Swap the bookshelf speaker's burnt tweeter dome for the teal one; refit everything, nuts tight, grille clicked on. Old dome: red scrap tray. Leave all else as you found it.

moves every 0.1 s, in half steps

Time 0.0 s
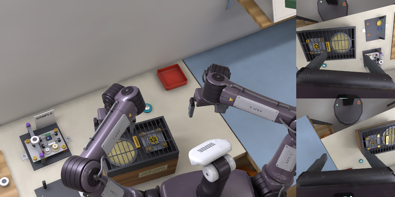C555 R570867485500600500402500481110e632808440 L489880469500600500402500481110e470815395

R503500497 L503498497
B500499504
B502496514
B504493527
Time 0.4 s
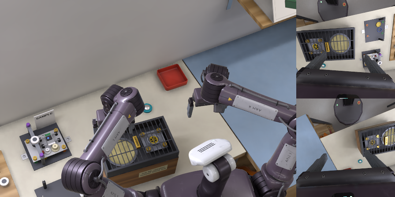C555 R569867485500600500402500479110e632808441 L488880468500600500402500480110e471815394

B505490540
B506487552
B508484561
R503498497 B509482567
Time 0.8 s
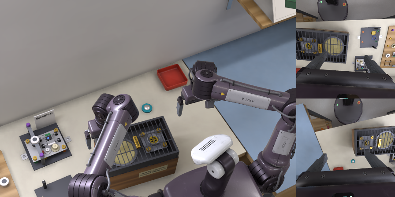C555 R558867489500600500407500462110e628808454 L481880457500600500407500462110e476815383

B510482570
B510482571
B510482571
B509483567
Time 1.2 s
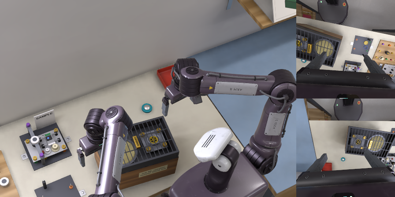C555 R543867490500600500418500443110e619808472 L476880443500600500418500443110e487815369

B508485560
B507487551
B505489540
B503492528
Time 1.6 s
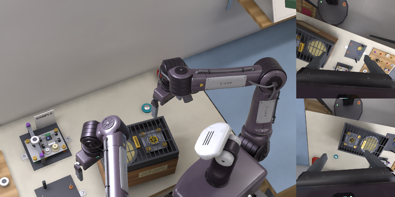C555 R534867490500600500427500431110e611808484 L474880433500600500427500431110e497815360

B502496515
hold
hold
hold
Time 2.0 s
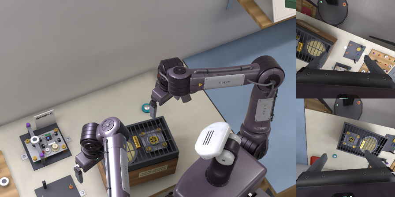C555 R533867489500600500428500430110e609808486 L474880432500600500428500430110e499815359

hold
hold
hold
R503492500e497492500 L503490500e498492504
R503476500e497478500 L503476500e498476504
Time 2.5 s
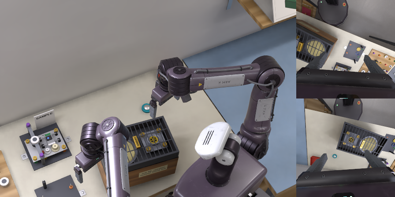C555 R533866489500600500428500430110e609807485 L474879432500600500428500430110e499814359

R504462499e497464500 L504462499e500464503
R504452499e495458494 L503452497e504456504
R504450499e494456490 L504450499e504456507
R504454499e495458491 L503452500e502458506
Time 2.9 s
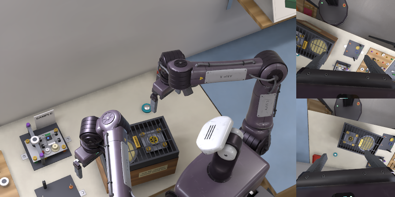C555 R533856489500600500428500430110e609798484 L474869432500600500428500430110e500805360

R503460500e496460498 L503458500e498460504
R503460500e496460501 L503460500e498460504
R503460500e497460503 L503460500e498460504
R503460500e497460503 L503460500e498460504
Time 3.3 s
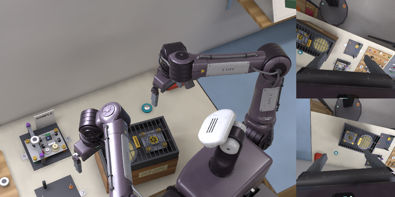C555 R533847489500600500428500430110e609789483 L474860432500600500428500430110e500796360

R504462499e497462505 L504462499e497460503
R503468497e498464510 L504468499e493464501
R503480500e499472514 L504478499e489472499
R503492500e498488510
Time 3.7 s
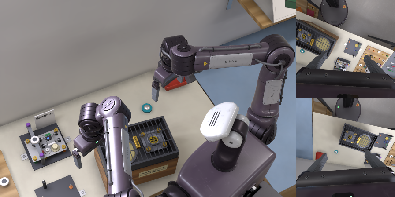C555 R533840489500600500428500430110e609781485 L474853432500600500428500430110e499788359

hold
hold
hold
hold
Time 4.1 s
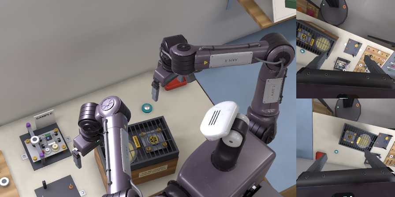C555 R533840489500600500428500430110e609781486 L474853432500600500428500430110e499788359

R510512499500492500460e508502506
R514528501500484500460e517506519
R520542504500474500460 L503498500
R525552507500466500500
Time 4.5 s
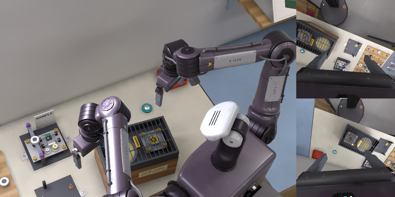C555 R535847490500600500440500420103e613783490 L474853432500600500428500430110e498788359

R527558506500466500500
R527558503499466501460
R527558503499464501460
R527558503500464500460
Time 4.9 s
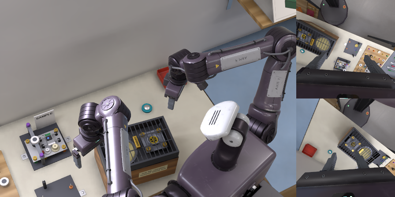C555 R541861491500600500464500407045e618788500 L474853432500600500428500430110e498788359

R525556504500464500469e509526537
R525558504500464500500e506534546
R525558504501466501500e506530540
R525558504500466500500e508524527
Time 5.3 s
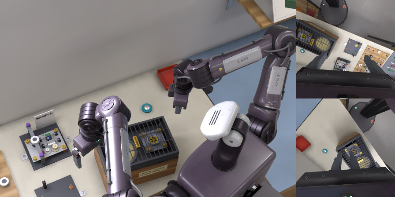C555 R546874492500600500491500400022e620794509 L474853432500600500428500430110e498788359

R524558503500464500500e506526527
R525558501500464500500e501534537
R524556503500464500500e501532534
R525554504500466500500e503524524
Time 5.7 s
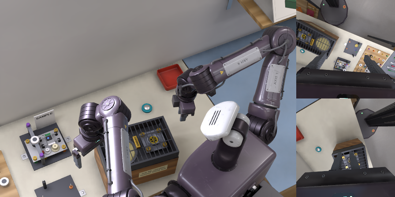C555 R551888493500600500519500402022e622801516 L474853432500600500428500430110e499788359

R521544503500474500500e503516516
R514532501501482501500
R508516500501490501500
R504502499500496500500
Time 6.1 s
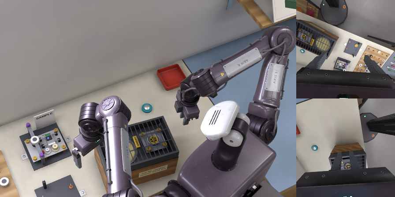C555 R553894494500600500531500405022e623804518 L474853432500600500428500430110e498788359

hold
hold
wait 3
R503498497
hold
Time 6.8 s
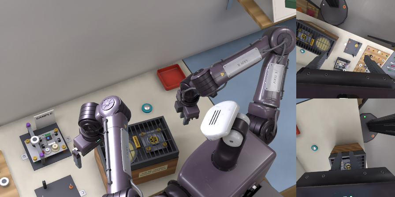C555 R553893494500600500531500405022e623804518 L474853432500600500428500430110e498788359

hold
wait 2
L499498496
L495498491503502500500
L491498487506504498500
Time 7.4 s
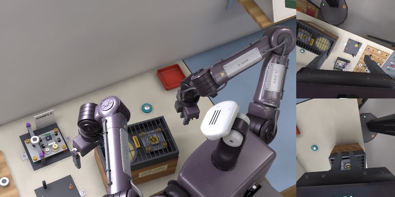C555 R553893494500600500531500405022e623804518 L473853431500600501428501431110e498789358

L487500482507506496500
L483502478507508496500
L479504473510512496500
L476506470512514495500e498520467
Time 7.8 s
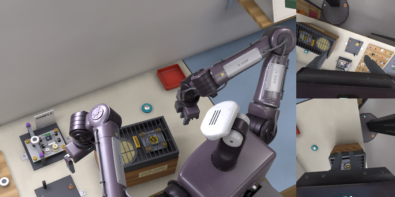C555 R553893494500600500531500405022e623804518 L470853428503600506424506435110e497792352

L476510467512514495500
L477512465514516495500
L478518463517520495500
L479526465519524494500
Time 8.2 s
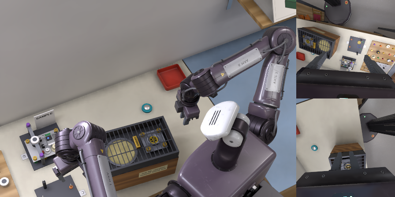C555 R553893494500600500531500405022e623804518 L463857420510598518416518448110e495800342

L482534468522528494500
L487542474523532493500e484554458
L493548480524536494500
L499554487529538496500
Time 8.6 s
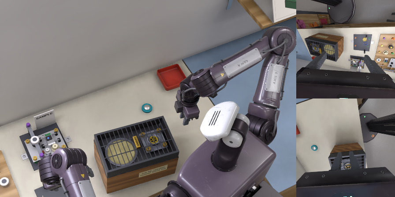C555 R553893493500600500531500405022e623804518 L459866414521592532408530475110e492813332

L509560498531542496500e472574474
L518564508531548496500e466578482
L526566520534552499500e464578492
L536566532537556502500e463580498
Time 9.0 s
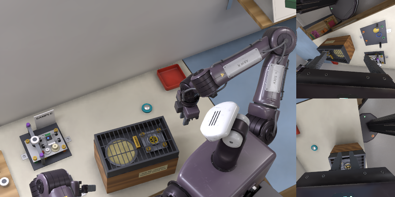C555 R553893493500600500531500405022e623804518 L462881415538582543408534517110e485830327

L547564544540558502500e457584512
L548550559542554502500e452588524
L542526578543546500500e448584541
L540508590543542497500e446576556
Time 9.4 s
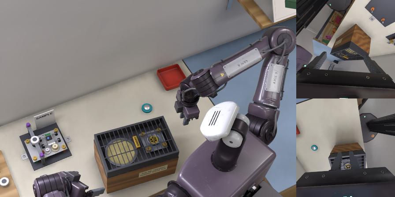C555 R553893493500600500531500405022e623804518 L470891426554569548422522558110e475849332

L544502595541540498500e448568568
L550492598540540502500e449550578
L560490594538542504500e450538588
L563490591536544508500e455522597
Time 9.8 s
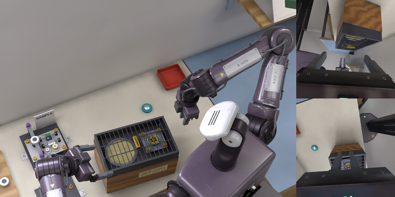C555 R553893494500600500531500405022e623804518 L482891450572552545449496586110e464861349

L564494587533544513500e459508604
L565496584532544517500e465492608
L564500577530544522500e474480609
L560504570528544526500e484466608
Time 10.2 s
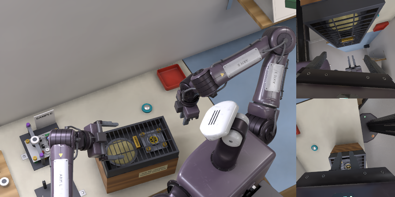C555 R553893494500600500531500405022e623804518 L496891470579553530484470594110e456859373

L556508563525544528500e491450607
L548512554522542531500e503440599
L538516546521540535500e512436591
L530518540519540537500e521430586
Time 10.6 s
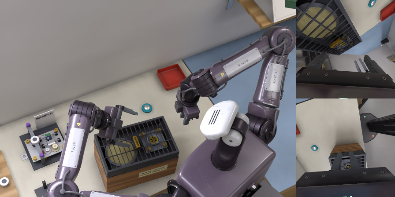C555 R553893494500600500531500405022e623804518 L506894482573567515525455586110e456847395

L518518535516538536500e529428581
L504516529512536538500e535428573
L493514525512534538500e540430563
L483512523511530536500e544436555
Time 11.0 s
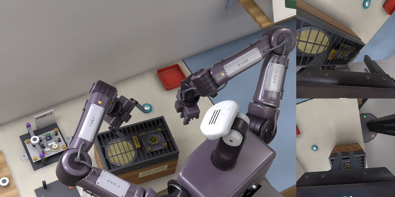C555 R554893494500600500531500405022e623804518 L508897489556582505556457571110e463831410

L475508523509528537500e548438548
L469502519506526537500e551440543
L466496516505524533500e550446536
L464492513505522530500e547454528
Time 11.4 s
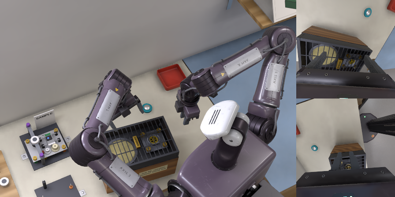C555 R554893494500600500531500405022e623804518 L502899495532595500580473553110e474817419

L462488512504518529500e544462525
L464486511503516527500e541468522
L467486508503514524500e537472518
L471486507502510520500e532478515
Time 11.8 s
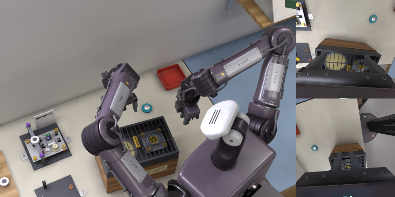C555 R554893494500600500531500405022e623804518 L493896498509600500592492539110e483809423

L477486504502508514500e526484511
L484490501501506510500
L492494500500502506500
L496496498500502503500
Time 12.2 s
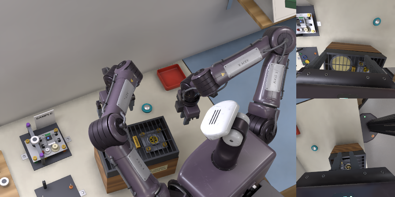C555 R554893494500600500531500405022e623804518 L489894500501600500594500535110e487806424

hold
hold
hold
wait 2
L502498493
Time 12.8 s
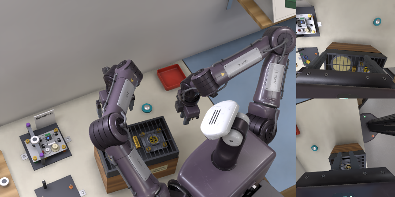C555 R554893494500600500531500405022e623804518 L489894500500600500594500535110e487806424

hold
L500498494
hold
hold
L511500485500500500460
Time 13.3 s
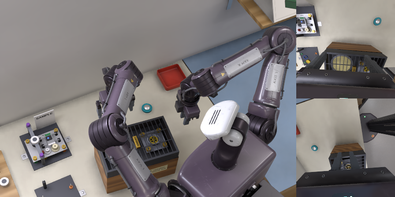C555 R554893494500600500531500405022e623804518 L489894499500600500594500535110e487806424

L524500470500500500460
L544498450501500501460
L562498434
L568498426
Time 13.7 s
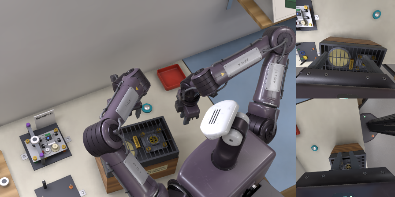C555 R554893494500600500531500405022e623804518 L498894490499600500594500535096e483804417

L565500429499498499460
L550500448499498499460e491494478
L530500468499500499464e498494489
L514500485
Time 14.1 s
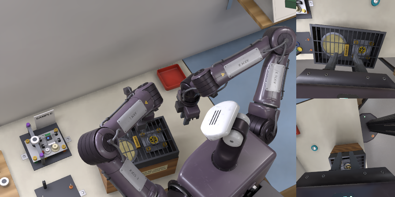C555 R554893494500600500531500405022e623804518 L509894478500600500593500536038e481803411

hold
hold
L502498496
L502500496
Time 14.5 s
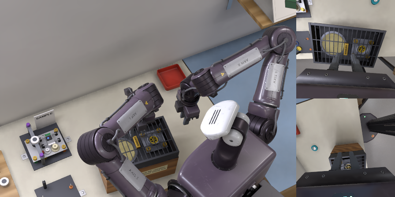C555 R554893494500600500531500405022e623804518 L510894478500600500594500535031e481803410

L502508496
L501520499
L501538499
L501552499500502500500
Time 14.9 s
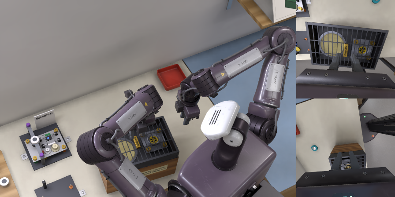C555 R554893494500600500531500405022e623804518 L510899478500600500594500535031e480805412

L501554499
L500546497
L502530496
L502518496
